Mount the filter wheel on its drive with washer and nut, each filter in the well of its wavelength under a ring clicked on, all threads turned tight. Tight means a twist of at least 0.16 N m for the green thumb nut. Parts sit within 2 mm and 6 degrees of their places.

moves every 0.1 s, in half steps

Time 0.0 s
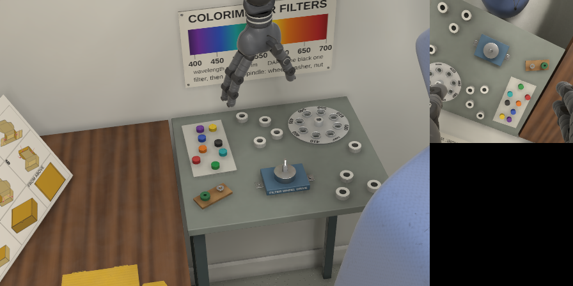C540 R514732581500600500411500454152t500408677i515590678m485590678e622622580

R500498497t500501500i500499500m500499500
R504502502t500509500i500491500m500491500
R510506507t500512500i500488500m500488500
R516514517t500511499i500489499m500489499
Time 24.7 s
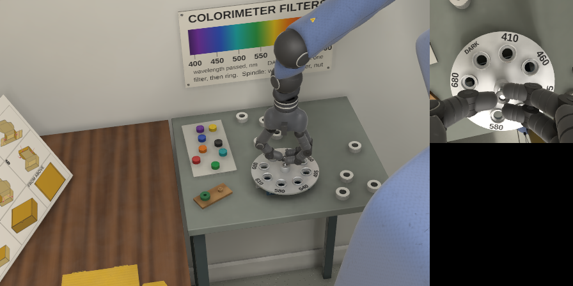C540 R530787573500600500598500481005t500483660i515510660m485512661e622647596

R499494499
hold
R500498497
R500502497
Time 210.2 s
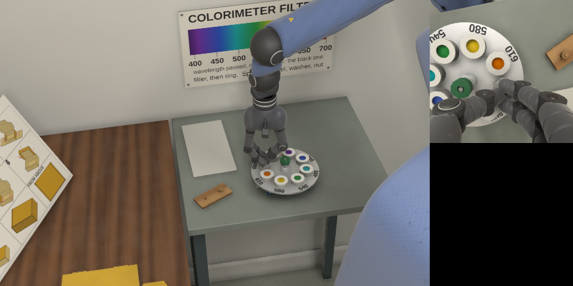C540 R517788577500600500401500512000t500493675i515505677m485505677e615662601

R499526496t500504499i500496499m500496499
R500530497t500505498m500496498
R502530496i500496498
Rt500505498
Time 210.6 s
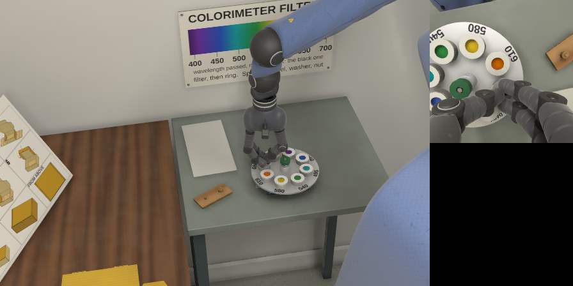C540 R517789577500600500401500512000t500493675i515505677m485505677e615663601

hold
hold
R500502497i500496499m500496499
R502474496t500496501i500504501m500504501e509482495
R500444494t500481502i500519502m500519502e514464489
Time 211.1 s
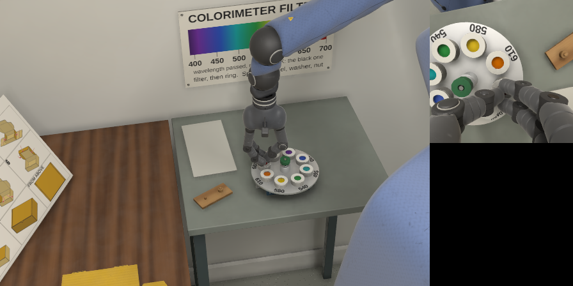C540 R517786577500600500401500512000t500491675i515507677m485507677e615662601

R502414493t500472502i500526501m500526501e519450485
R505396487t500476501i500525501m500525501e525444482
R508386482t500486500m500516500e526438478
R508390479e525440477
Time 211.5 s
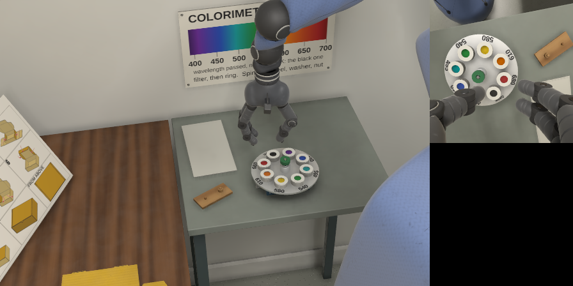C540 R518764575499600500401499512047t500464677i515534678m485534678e620649597

R506400480e521442475
R503426483e512442472
R502448487e507442469
R500472492e503464480
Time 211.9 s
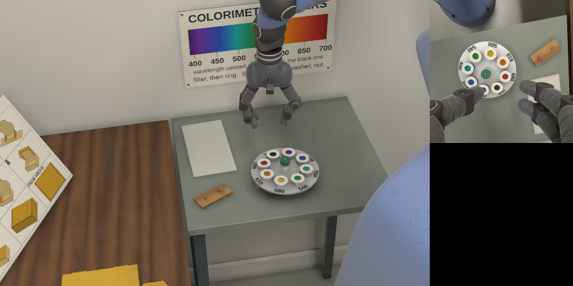C540 R519750573500600500401500512050t500463677i515535679m485536678e623636590

Re502488493
hold
hold
hold
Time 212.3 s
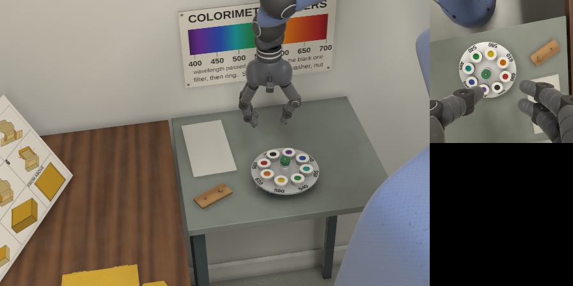C540 R519750573500600500401500512050t500463677i515535679m485536678e624634589

hold
hold
R500498497
hold
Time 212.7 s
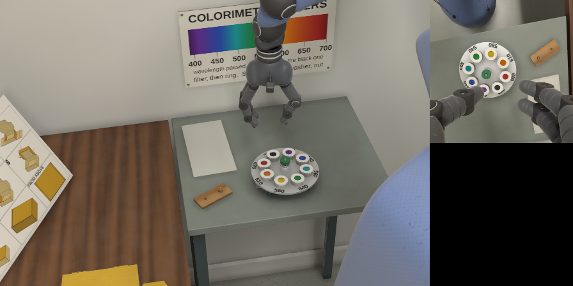C540 R519750572500600500401500512050t500463677i515535679m485536678e624634589

hold
hold
hold
hold
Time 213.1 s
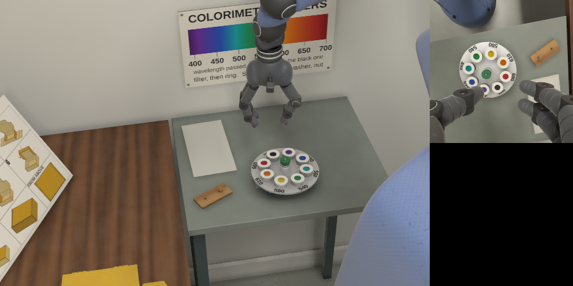C540 R519750572500600500401500512050t500463677i515535679m485536678e624634589

done
